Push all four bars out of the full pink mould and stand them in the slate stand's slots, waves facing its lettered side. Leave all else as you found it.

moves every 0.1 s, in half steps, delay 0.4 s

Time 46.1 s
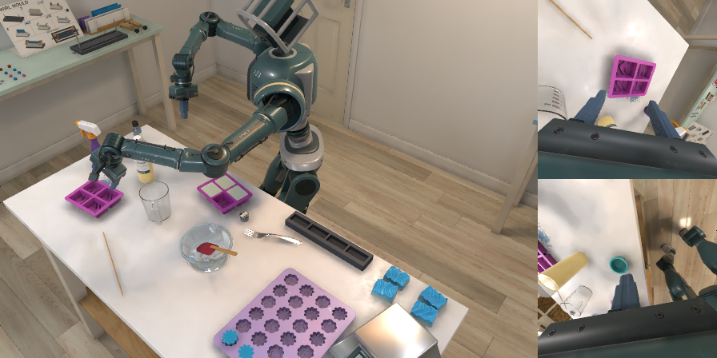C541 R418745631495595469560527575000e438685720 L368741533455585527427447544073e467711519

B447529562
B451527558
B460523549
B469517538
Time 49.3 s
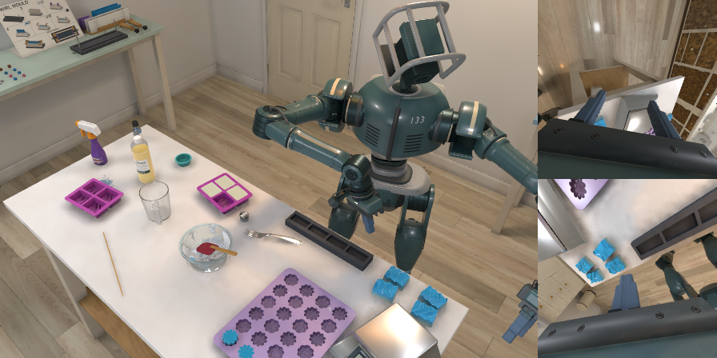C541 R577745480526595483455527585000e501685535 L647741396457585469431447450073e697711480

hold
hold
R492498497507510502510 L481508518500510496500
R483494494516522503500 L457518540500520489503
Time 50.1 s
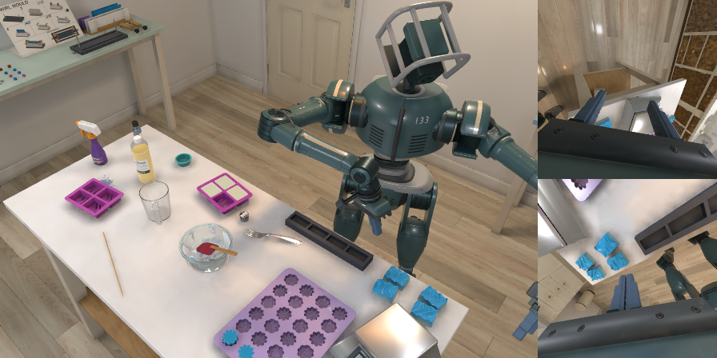C541 R579745479525596486457524587005e505685531 L649742399458586470429449452073e702711482

R468488489529540504500 L427532568502536482500
R470488488529538502506 L429530567502536482503e472502487
R470490490527538503500 L429530567502536482500e464500484
R470488490527540505506 L429528566502536482503e454502481
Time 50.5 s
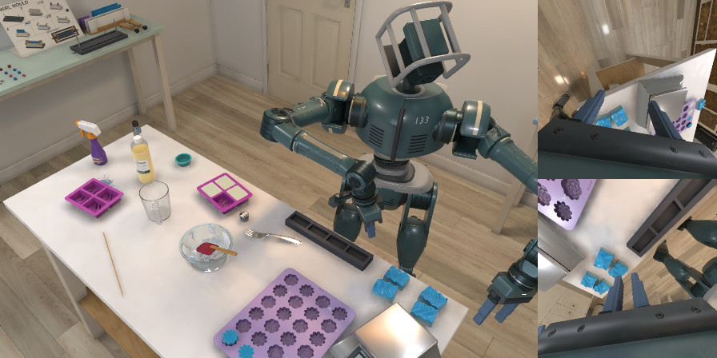C541 R573742477521598498483506598020e507683529 L635748412464591481413460470076e700713481

R472486487527540505500 L429530566504534481500e448504481
R472486487527538505505 L429530566502534482500
R472488489527538505500 L429530566502534482500
R472488489527540503506 L431530567502536482503
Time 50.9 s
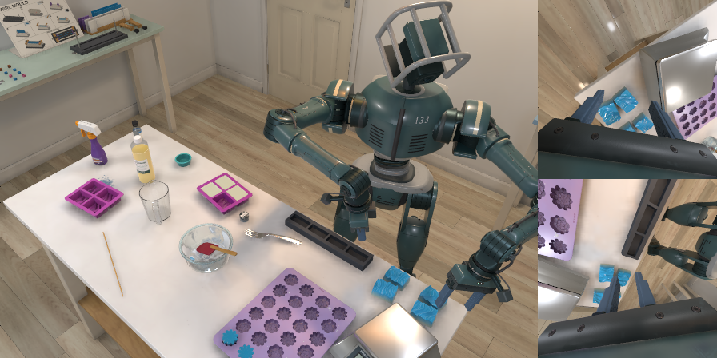C541 R566740474520597513513484598032e510683527 L619755426473596490404473495080e694714478

R473486487527540503500 L431528565502536482500
R472486487527538503506 L432528562502534482500
R473486487527538505500 L440524555503530484500
R473486487527540505504 L452520544501524487500
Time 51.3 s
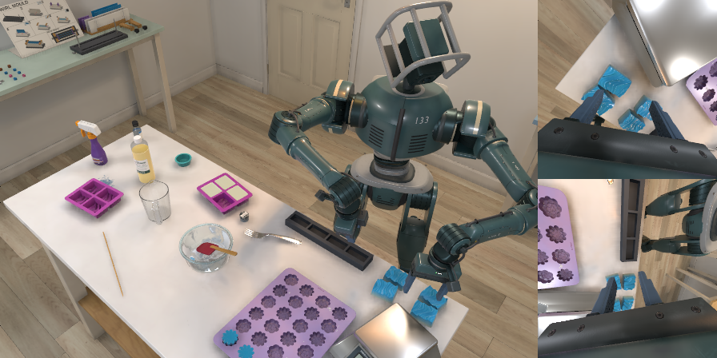C541 R559736471524593528544464582044e514683524 L602762442487599497403488523083e678716474

R479488489525534503500 L473510525
R482492492520526501500 L492504507499504498500
R492494495511516500500
L500500500
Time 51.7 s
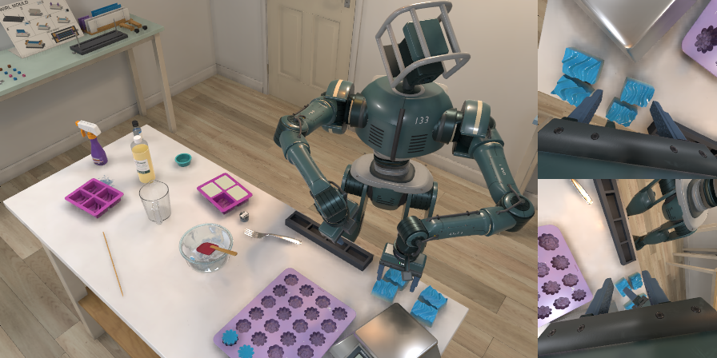C541 R554734469531588537564452561054e518685522 L590767453498600500409498542083e666717473

R500500500
hold
hold
L495524498500506500500
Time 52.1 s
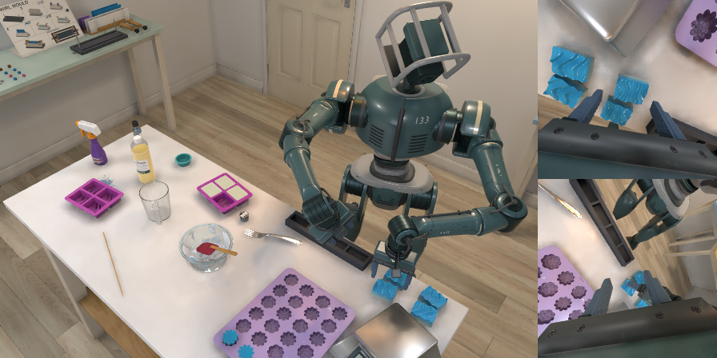C541 R551732467537583541573447543054e521687519 L588768455500600499411500545083e661718473

L488550496500510500500
L490560497500508500500
L496552500
L501534502
hold
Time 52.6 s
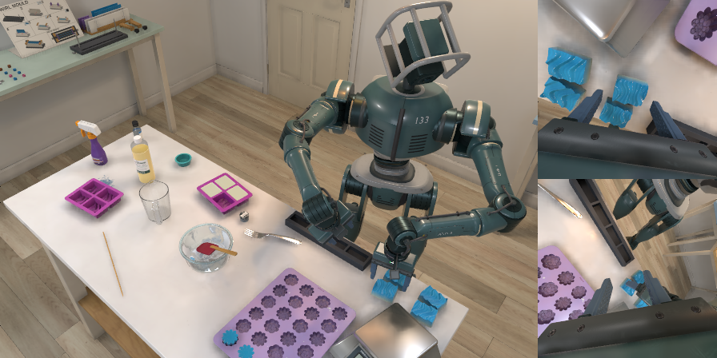C541 R551732467537583541573447543054e521687519 L587772454500600500412500548083e661718473

hold
hold
hold
L500500500500500500478
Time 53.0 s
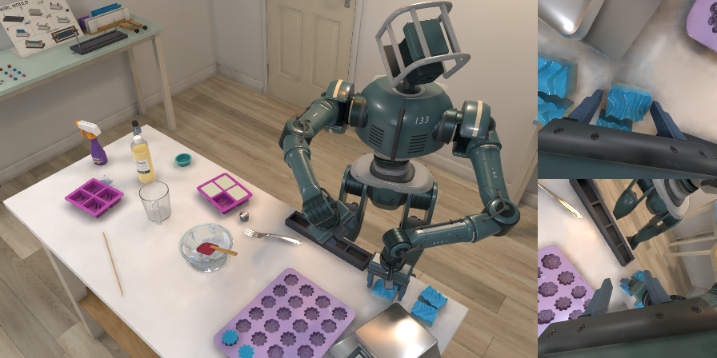C541 R551732467536583541573447543054e521687519 L586781454500600500413500550083e659723474

hold
hold
hold
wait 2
L500496500500500500496
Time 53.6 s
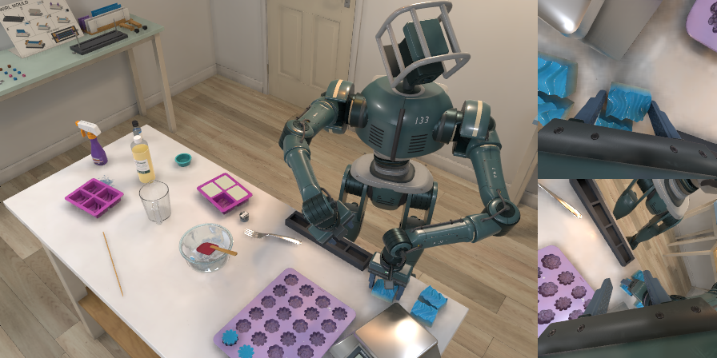C541 R551732467537583541573447543054e521687519 L587781454500600499413500550068e659723474

R503506501 L498474501e500482496
R506510504 L496450500497502503500e506474493
R507514506 L487440505491506510500e517472494
R508514503 L478442510485510516500
R508514503 L468450517477516524500
R506512504 L461460521472518528500
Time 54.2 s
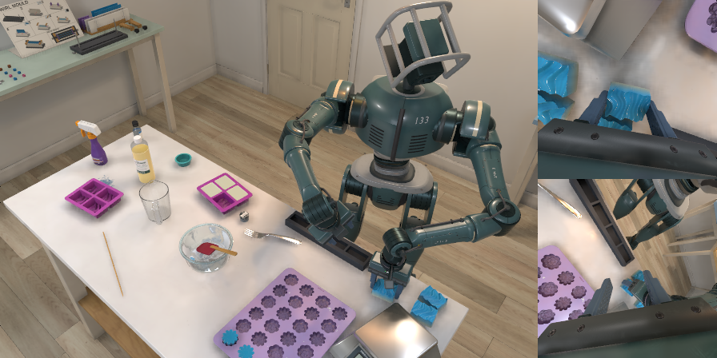C541 R551732467537583541573447543054e521687519 L586779454500600500413500550064e659722474

R506512504 L457464523471520530500
R508514505 L457464523471520530500
R508516505 L458464525472520532500
R508516505e498496501 L458464525470520533500
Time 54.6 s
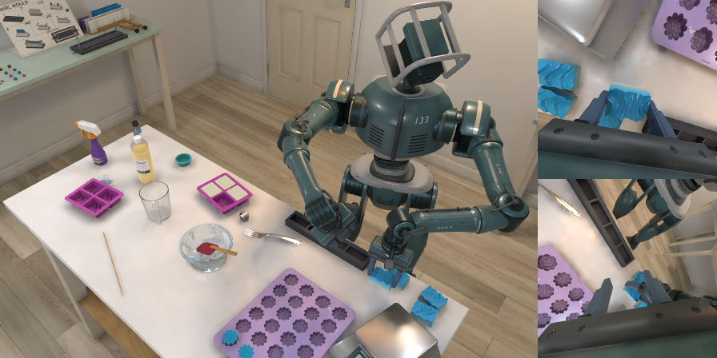C541 R553735468536583541573447543054e520688519 L582767456488599489418497557064e663717473

R508514505e500494500 L458464525469520531500
R510514505e498500501 L459464526471520530500
R508514503e496506501 L459462526471518530500
R508514503e496506501 L461462526471518530500
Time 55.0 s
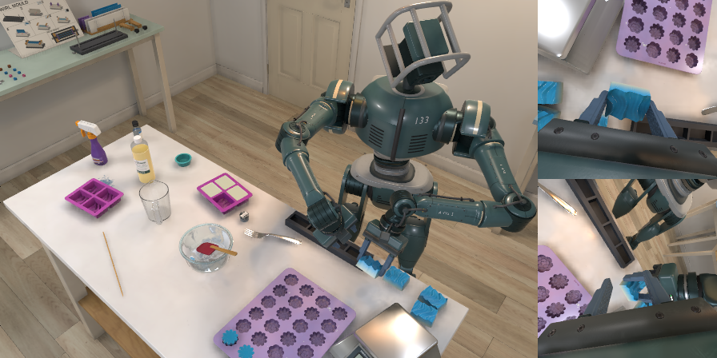C541 R554738469537583541573447543054e519689520 L573759461464589471428493569064e668718473

R508514503e496506501 L466466524474518527500
R506514504 L474472521478514521500
R506512504 L485486512488508513500
R506512504501500502486
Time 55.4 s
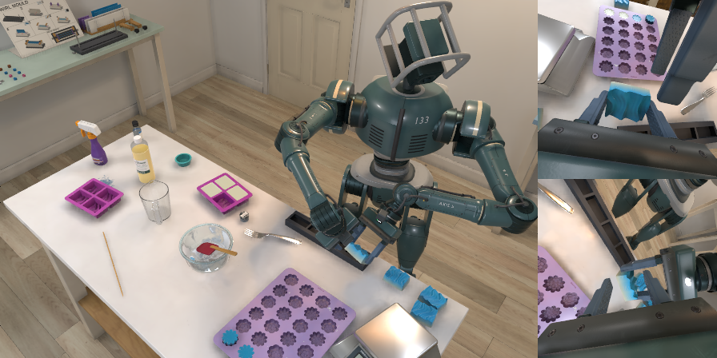C541 R556742470536583541573447543054e518689520 L564751467441570460440496580064e670721474

R506514504 L499500498500500500500
R508512503500500500472
R503508503 L500498500
hold
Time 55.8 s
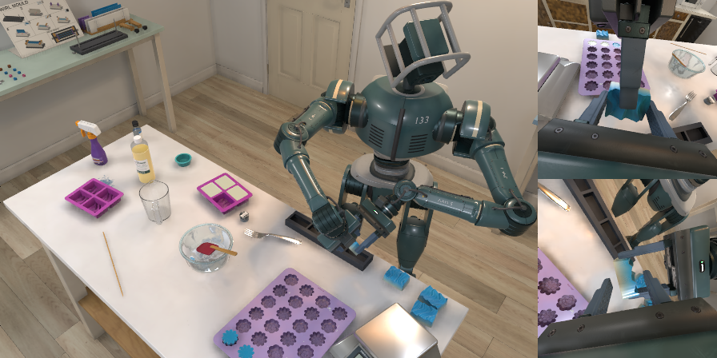C541 R558745471536583541573447543054e518690520 L558746471427553457449500586064e671724475

R500500500
hold
hold
L500500500500500500510
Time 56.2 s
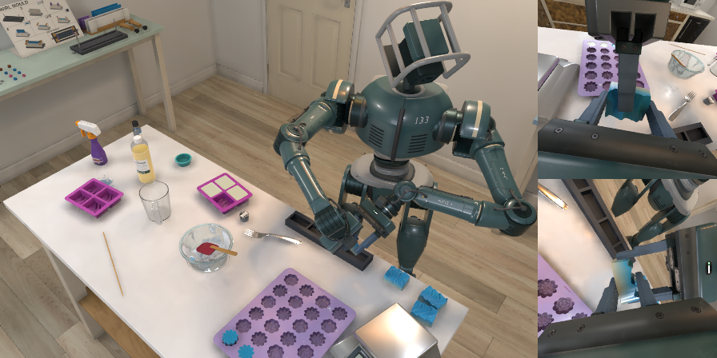C541 R559747472536584541573447543028e517691520 L558746471427553457449500586064e670724475

L500500500500500500509
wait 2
R489500498 L511494507502500499509
R467502493499498503500 L532484516503498497500
R452508510494496507500 L549486516507496491506
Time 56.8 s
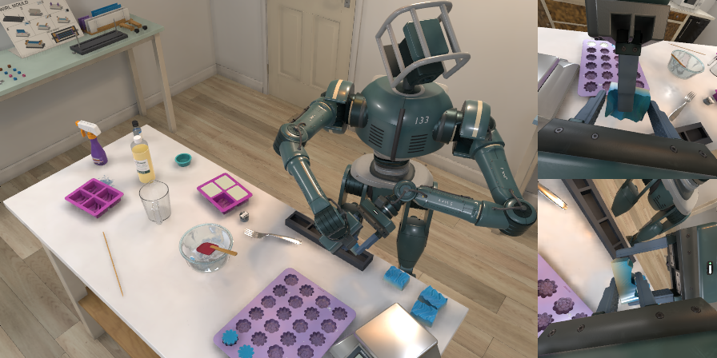C541 R559747472536584541573447543028e517691520 L558746471427553457449500586073e670724475

R448514543490490512500 L556502507514492482500
R449518573486486518500 L559522497522490473500
R452520589483484522500 L556538489528488466500
R455520594483484522500 L554548484533484462500
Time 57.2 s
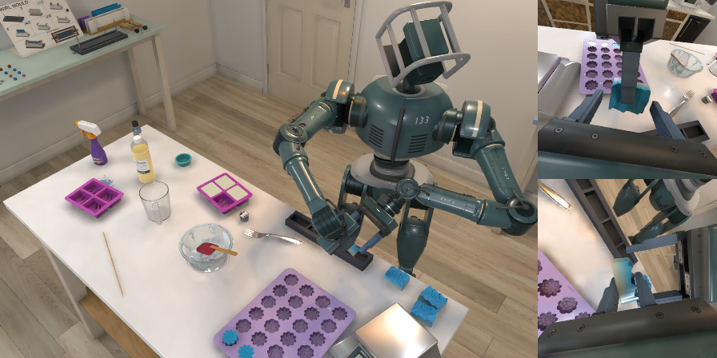C541 R556747471535584541573448544028e517691520 L561744472428554457449500586082e672723474

R455520594484484521500 L553550482533484462500
R455520596484484521500e449474579 L553550482532486460500
R457518595484484521500 L554546484532486460500
R456518594484484521500 L554546486533484462500
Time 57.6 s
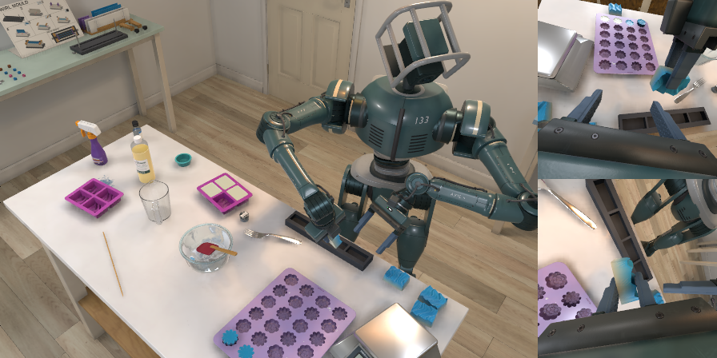C541 R545751484521592534574462555028e503686532 L573748472442572462442497582084e677717474

R456520592484484521500 L555544488531484463500
R463526578486486518500 L551540487529486463500
R474536557490490512500 L545534489525488469500
R485542534497494508500e484530521 L531524492517492478500
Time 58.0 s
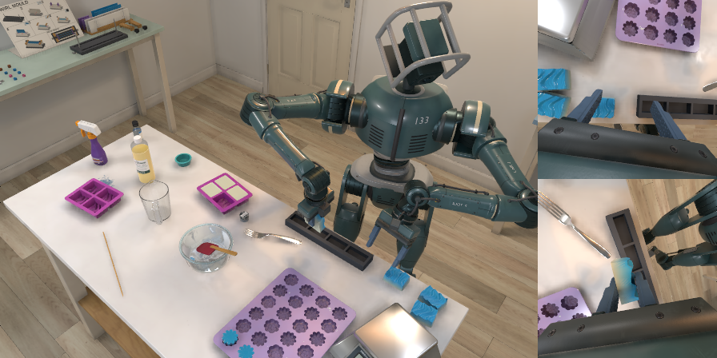C541 R536755505503597523571482568028e491681550 L585758468469592477432496574084e676714473

R491546516e489536504
R498536505501498502500
R499518503 L500500500500500500500
R500502500498500501500
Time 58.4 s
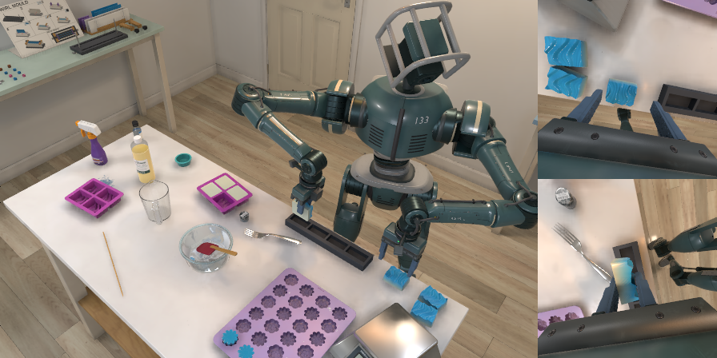C541 R528761521489599512565498576028e484683564 L595767466495600496424499565084e673715473

hold
hold
hold
hold
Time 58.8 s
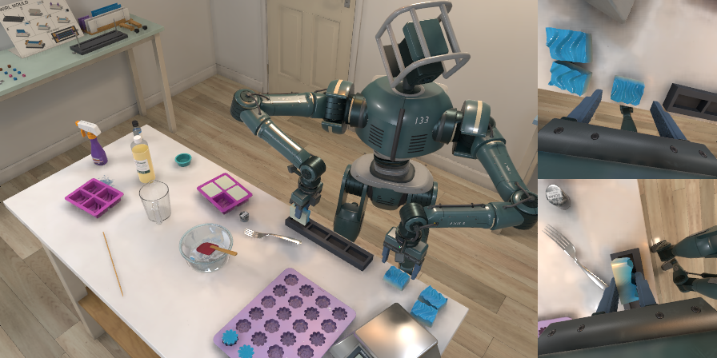C541 R527768523487598511564500577028e482688564 L597768465500600500423500564084e672715473

hold
R504508500 L500526500
R507512502 L500552500
R505510502 L501562502500502500500
R501504502 L501552502
R499506503 L500532500
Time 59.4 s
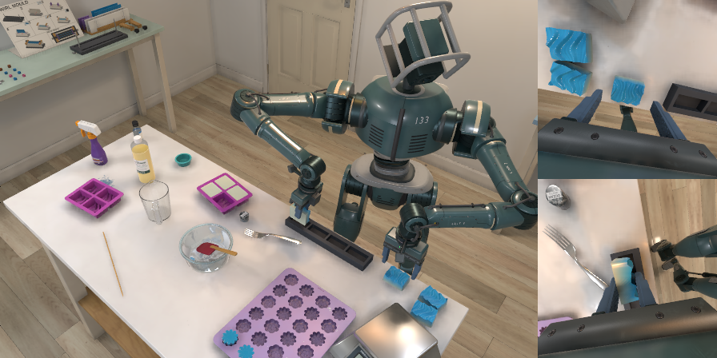C541 R527768523487599511564500576028e482688565 L597768465500600500423500564084e672715473

R497510503
R496514501
R498516501
hold
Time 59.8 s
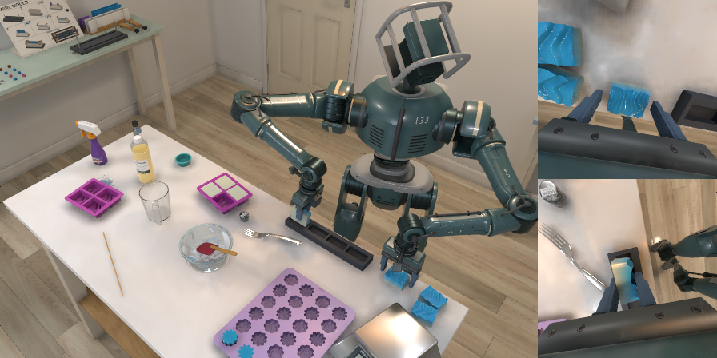C541 R528770523487599511564500577028e483689564 L597779465500600500424500565084e672721474

hold
hold
hold
R500506500
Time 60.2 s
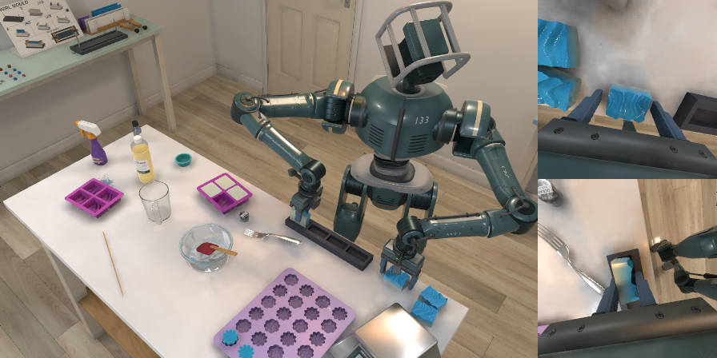C541 R527773524487599511564500576028e482690563 L597781465500600500424500565084e672721474

R500512500e499514498
R500512500e496518501
R499506498500500500510e495516504 L500500500500500500476
R500502500500500500509
hold
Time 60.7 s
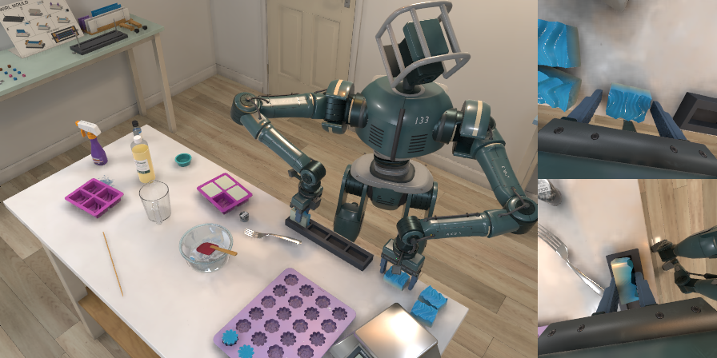C541 R527774524487599511564500576028e482690563 L597781465500600500424500565084e672721474

hold
hold
hold
R499494498500500500513 L500494500
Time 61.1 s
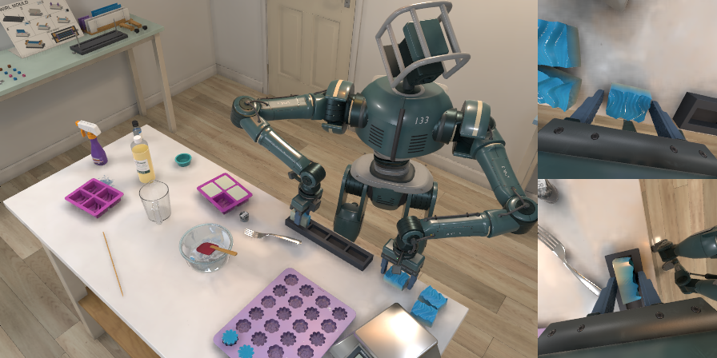C541 R527775524487599511564500577037e482694563 L597781465500600500424500565075e672721474

R502472495502502499500 L496472501498500501500
R505448490503502497516 L490446502496502506500
R515434471506504493500 L475436503489506515500
R523434453508508488500 L461438504483508522500
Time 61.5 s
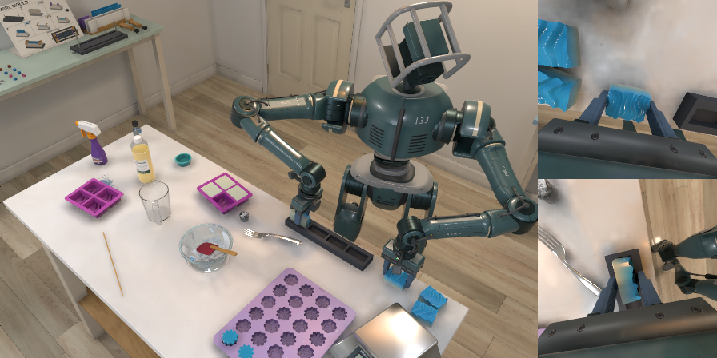C541 R527775524487599511564500577038e482693563 L597781465500600500424500565064e672721474

R532442432513512484500 L446448504475512529500
R538450419516514481500 L436458505470514535500
R542454413516514481500e542484424 L432460507468514540500e504496500
R542454413516516481500 L434458508470514539500
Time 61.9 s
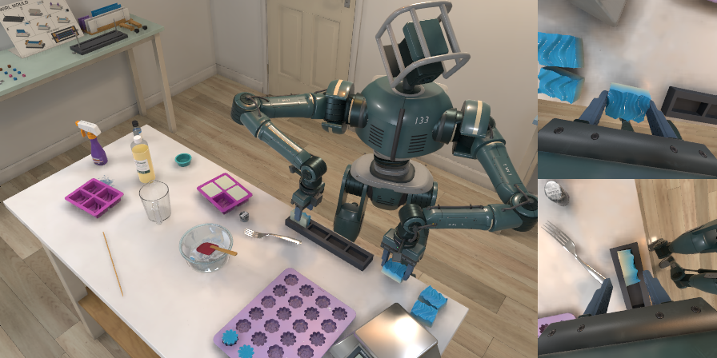C541 R529764519490598514566496575054e483690563 L594770466492600494426499567064e673718473

R541452412516516479500 L433456510468516540500
R539454412516514479500 L431458511468516540500
R539452412516514479500 L431456511468514540500
R540454414516516481500 L436456512469514537500
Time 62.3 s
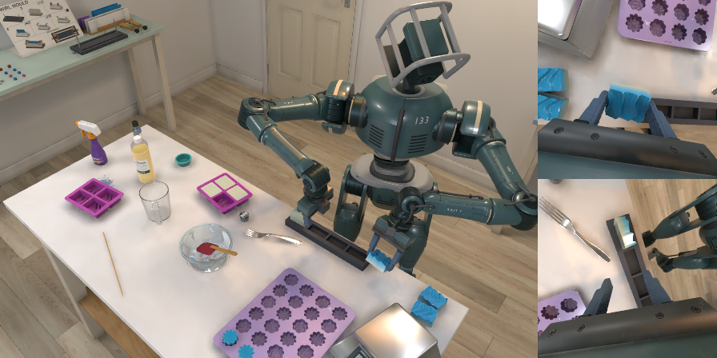C541 R537753502506596526572478566054e489686549 L580761467466591475433496574064e673716473

R539466423513514482500 L444460511472514534500
R539480438511512485500 L454468509478512527500
R534502461509510490500 L474482505487506516500
R532520482504506494486
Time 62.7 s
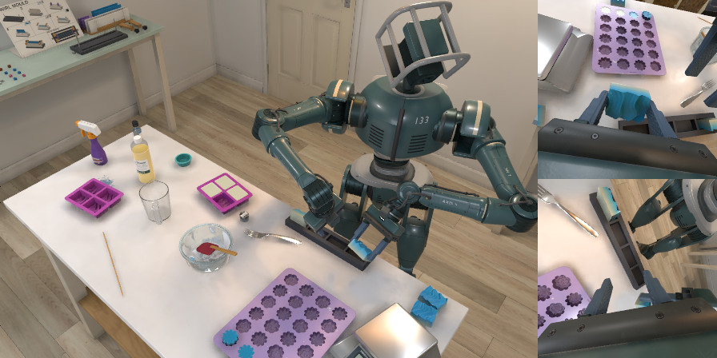C541 R546743484524590536574459554054e501687534 L566751469440569460443497582064e672719473

R529536498 L500498500
R526540507499502498473 L500498500
R515530507
R503510503500500500500
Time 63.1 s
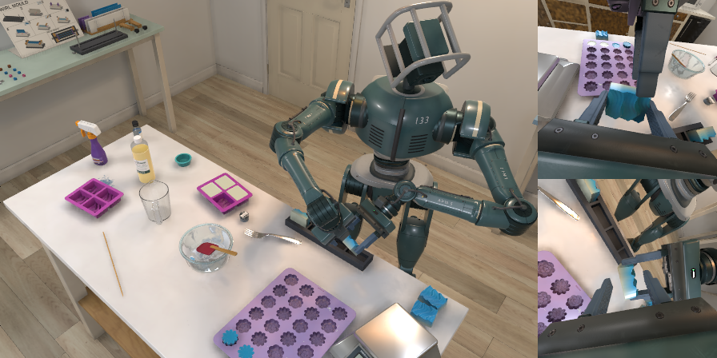C541 R554741472535584541573448544054e514690522 L558746471427553457449500586064e670723474

hold
hold
hold
L499500498500500500510
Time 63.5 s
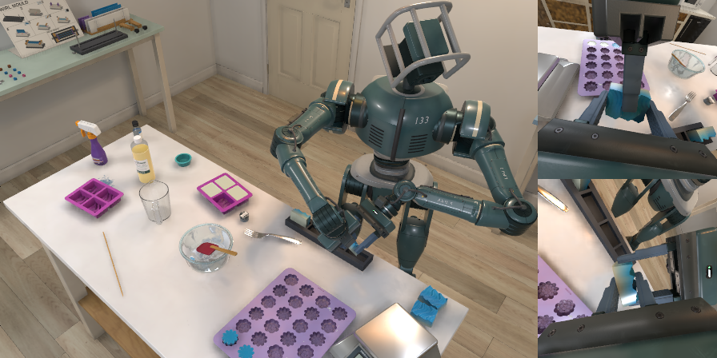C541 R558747473536584541573447543028e514694521 L558746471427553457449500586064e670723474

L500500500500500500509
L500500500
R500500500
R489502498 L510496505500500500507
R471504492499498503500 L528486513502500499500
R459508505493494509500 L548484508506496493511
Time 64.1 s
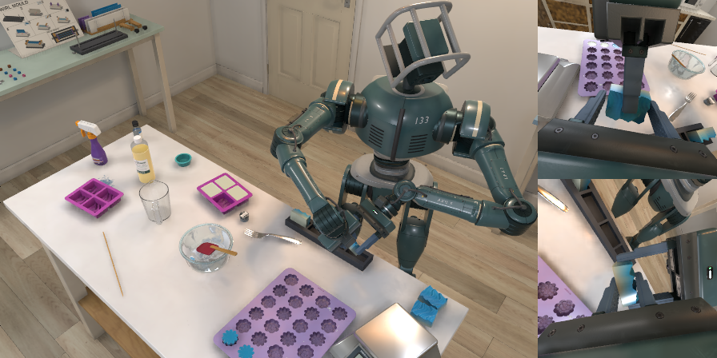C541 R558747473536584541573447543028e515694521 L558746470427553456449500586073e670723474

R461516538487488516500e454474537 L559494492512492487500
R466522568483484522500e436464556 L565512473520488480500
R471526586480482525500e436464563 L566530454526486473500
R475526591478480526500 L566542443529482470500
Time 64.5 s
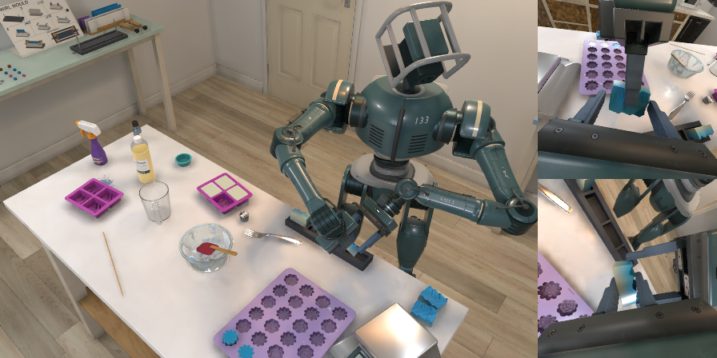C541 R555748473535584541573448544028e514694521 L561744472427553457449500586073e672722474

R477526592478480526500 L565544439528482468500
R477526592480480527500 L565542441530482467500
R478528588480480527500 L566542443531482469500
R481532574484482521500 L568542442528482468500
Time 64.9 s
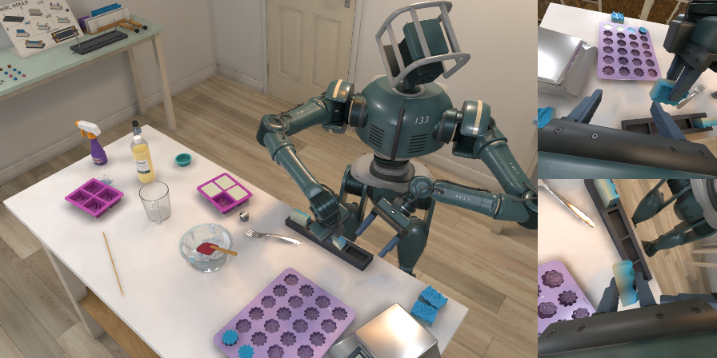C541 R547753487515594531574468560028e500687535 L576747465442571461440495580084e682715475

R488538552490488514500 L568542442528482468500
R494544528495494508500 L564540444528482468500
R497544514 L564538444528482468500
R498534505498498501500 L562534449527482470500
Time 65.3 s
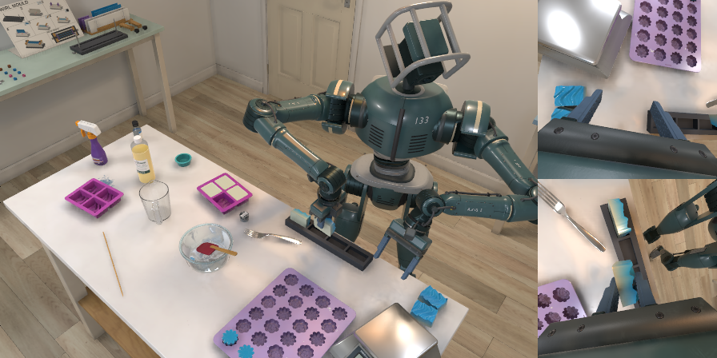C541 R543758504495598517569491572028e494683544 L588755454462588471430493571084e684713475

R499516503 L552528457523484476500
L536520471515490484500
L517508487
L503502497
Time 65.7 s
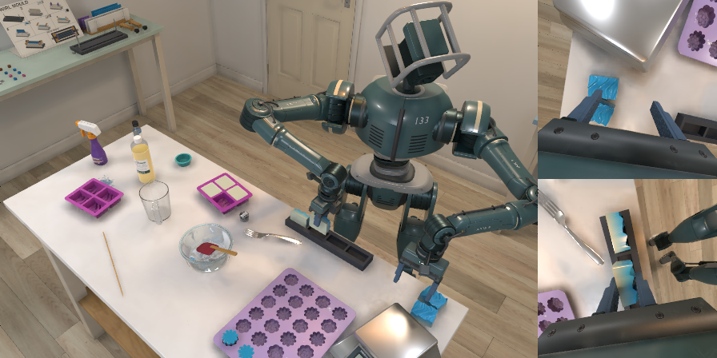C541 R541767512487599512565499576028e491686546 L602764442487598488420497560084e680712474

hold
hold
L500500500
hold
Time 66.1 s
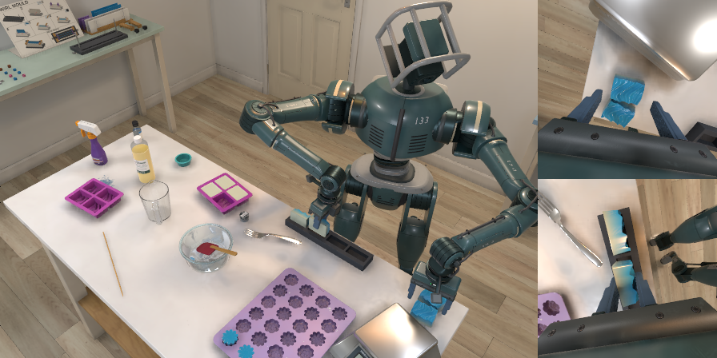C541 R541769512487599511564500577028e491687546 L610768436500600500415499553084e676712473

hold
R499502498501502502500 L499526498
R497504499 L499550496500502500500
R496508501 L499562498502504499500
R496512501 L499552498500504500500
R499516503 L500534500
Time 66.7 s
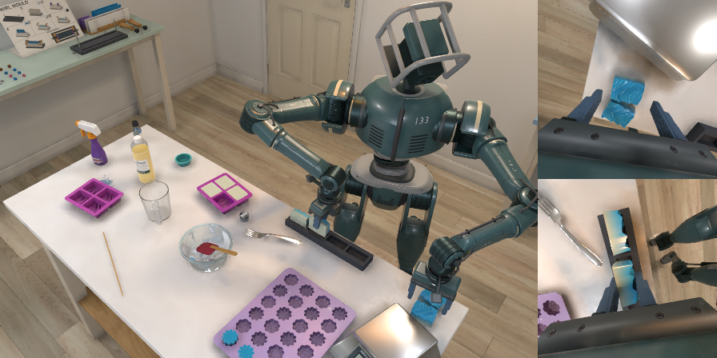C541 R541769512487599511564500577028e491687546 L610768436499600500415500553084e676712473

R500516500 L500512500
R500510500e501498497
hold
hold
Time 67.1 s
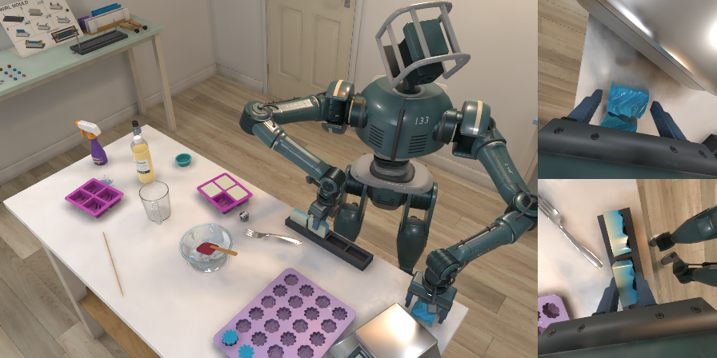C541 R540771512487598511565500576028e491688546 L610779435500600500417500555084e674718473

hold
R500506500
R500512500
R500510500
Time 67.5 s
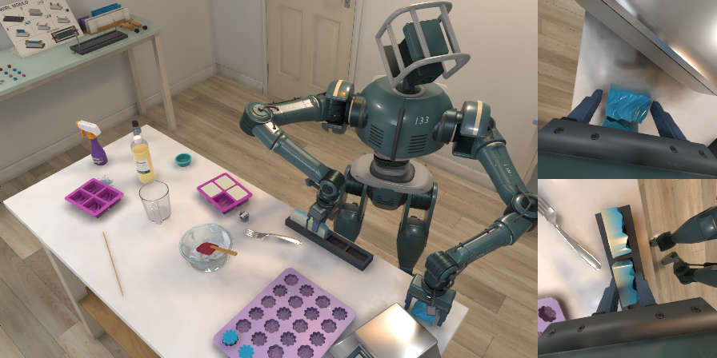C541 R540773512487598511565500576028e492688545 L610781435500600500417500555084e674718474

R500504500500500500510 L500500500500500500476
hold
hold
hold
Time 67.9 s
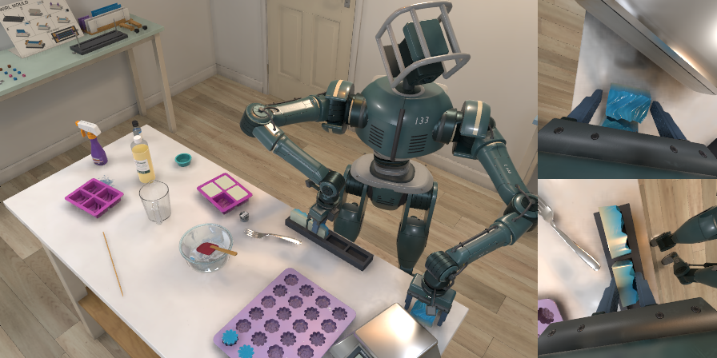C541 R540775512487598511565500576028e492689545 L610781435500600500417500555084e674718474

hold
hold
R499496498500500500509 L500494500
R501478497 L498470501
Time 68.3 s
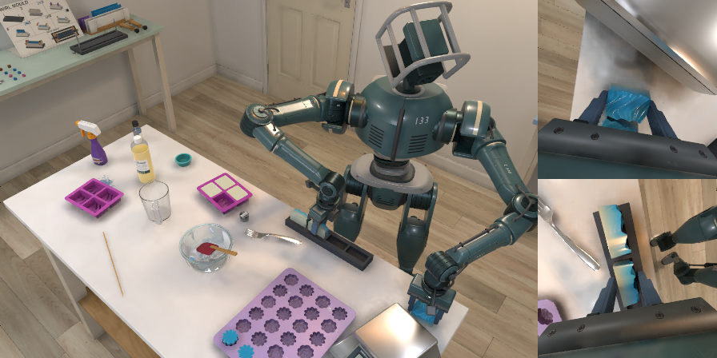C541 R540775512487598511565500576038e492689544 L610781435500600500417500555064e674718474

R502458493501502497511 L496442500497502503500
R504448483504504494500 L492424501489506511500e530466501
R508444471507506491500 L484420504480512520500e544468504
R515446460510508488500 L470432511474516527500e548476508
R516448451513512484500 L454446524473516531500
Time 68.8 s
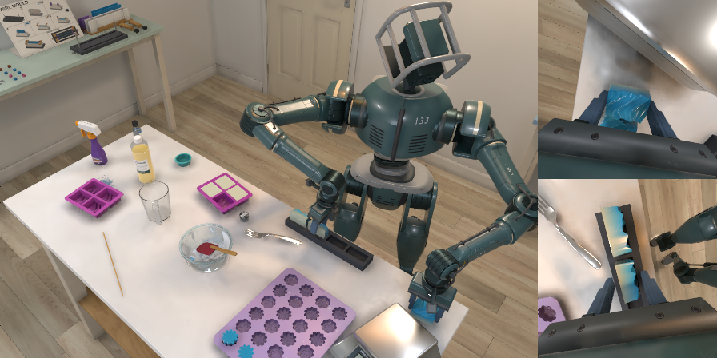C541 R541772512487598511565500576051e492688545 L610777435499600500417500556064e675717473

R516452440514514482500 L435458542473516531500
R518454435516514481503 L420466554472516532500
R520456435516514481500 L413474563471518530500
R519456433516514481500 L410474566473518530500
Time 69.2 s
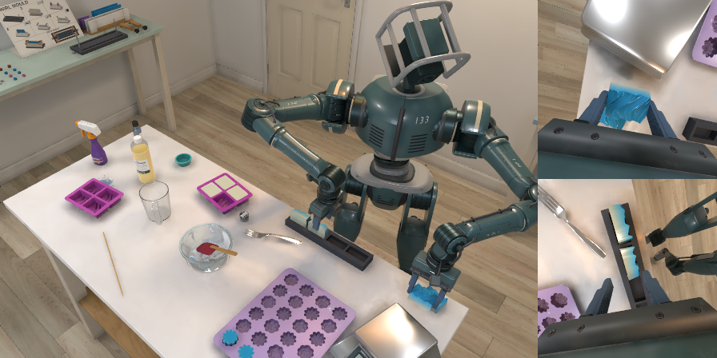C541 R543760505495598518569490572052e493684545 L605762437483597484423497563064e682711474

R518456433514514482500 L410474566473516531500
R519456433514514480500 L410474566473516531500
R520464439514514482500 L412474566473516530500
R521474449513512484500 L413474565473516530500
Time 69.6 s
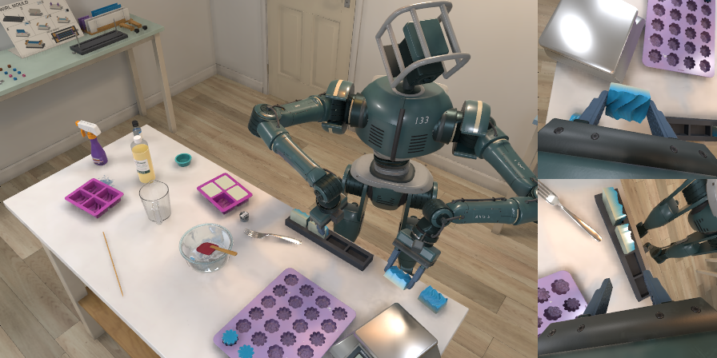C541 R546750491511595529573472562055e498685537 L588755449459586468432495574064e685713475

R521486460510510488500 L424476559476516526500
R521500471507508491500 L439480549481512522500
R521512483504506494500 L466486528490506512500
R521522494503504497485
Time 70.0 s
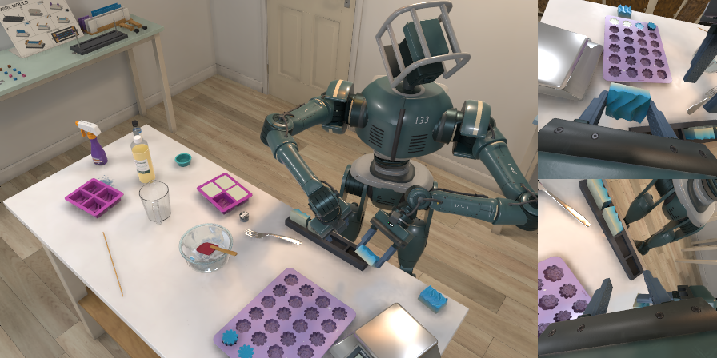C541 R551742478527588538574455550055e508687528 L569749463438567459443497582064e678718474

R520528503501502497500 L500498500
R520532507501500497469e500506500
R511522507e500502500
L500500500498500501500
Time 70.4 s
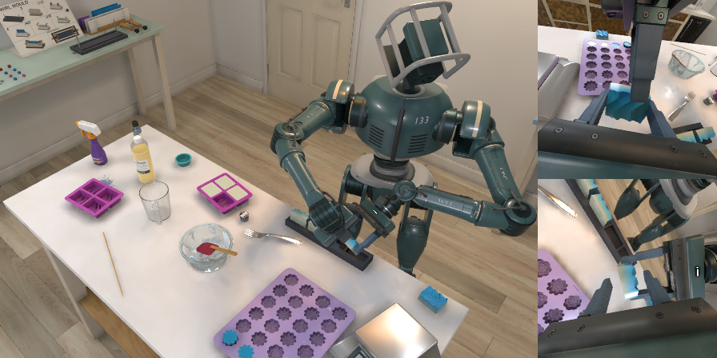C541 R555742472535584541573448544055e515691522 L558746471427553457449500586064e670724474

R498502501
L500498500
hold
hold
